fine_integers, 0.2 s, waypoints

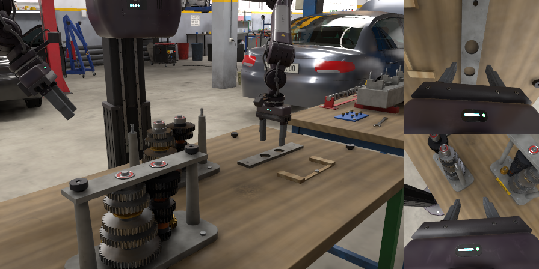R 405 -329 246, 18 54 -82, 95 -31 0, 53. L 392 321 57, 0 0 -100, -99 -17 0, 69. Base. Camera 1292 -513 439, -82 50 -29, 53 85 -1
40503,-32942,24564,-21897,-15926,-6854,5349,39243,32097,5672,-23981,20264,39,6897,0,0,0

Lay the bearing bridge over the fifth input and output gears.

40522,-32941,24563,-21902,-15930,-6850,5349,39439,32050,4548,-23992,20255,34,6897,-9,12,0
